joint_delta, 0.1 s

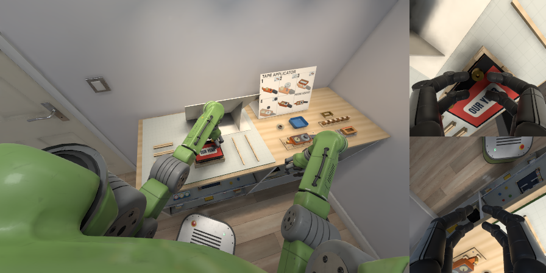R joints 18 -23 95 30 45 -127 -60, 472 -326 92, 0 0 -100, 6 100 0, 15, tips 19 -15 146, 18 16 147, -18 15 147, -18 -16 146. L joints -12 -9 87 21 42 -121 123, 524 105 81, 0 0 -100, -34 -94 0, 28, tips 18 22 131, 18 -22 131, -18 -22 131, -18 21 131. Torso joints 758. Base. Head 16 54. Camera 103 20 745, 56 16 -81, 28 -96 0

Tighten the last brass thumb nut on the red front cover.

R500500494502496506496500t500500500i500499500m500500500 L490503499488491516796491t500494500i500506500m500505500r500495500 T504 B500500500
